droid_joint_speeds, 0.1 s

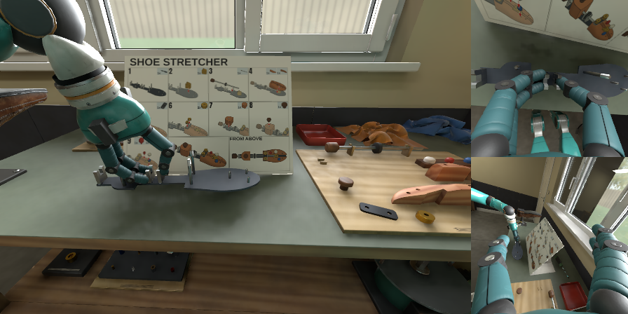R joints 42 60 34 84 -58 90 -151, 479 -389 449, 42 90 -7, 86 -38 34, 126, tips 0 -75 146, 12 74 147, -12 74 147. L joints 65 49 -51 109 -121 82 -22, 502 107 73, 28 -18 -94, -1 -98 19, 17, tips 0 19 145, 12 -14 146, -12 -16 145. Torso joints 458. Base. Head -7 28. Camera 197 -11 252, 88 -11 -46, -12 -99 0

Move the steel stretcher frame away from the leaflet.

[0.00, 0.00, 0.00, 0.00, 0.00, 0.00, 0.00, 0.00, 0.000, 0.000, 0.000, 0.000, 0.000, 0.000, 0.000, 0.000, 0.000, 0.15, -0.49, -0.24, -0.16, -0.23, 0.06, 0.17, 0.98, 0.000, 0.000, 0.000, 0.000, 0.000, 0.000, 0.000, 0.000, 0.000, 0.000, 0.000, 0.000, 0.00, 0.00, 0.00]
